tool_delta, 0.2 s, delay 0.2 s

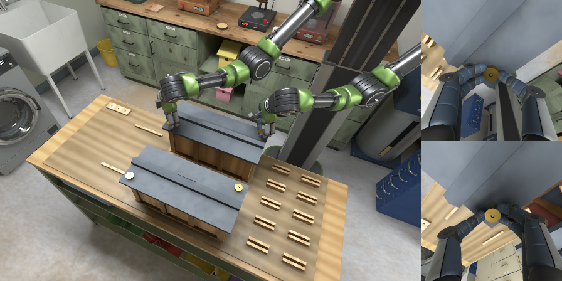R -139 721 665, 0 100 -1, 49 -1 -87, 19, tips 0 -19 144, 12 17 145, -12 17 146. L 239 720 627, 0 100 -1, -32 1 95, 19, tips 0 19 144, 12 -17 146, -12 -17 145. Base. Camera 936, 3 78 62, 100 -4 0

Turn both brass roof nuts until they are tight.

R499499500501501524503t500497500i500502500m500503500 L500500499499500523504t500503500i500497500m500498500 B500500500
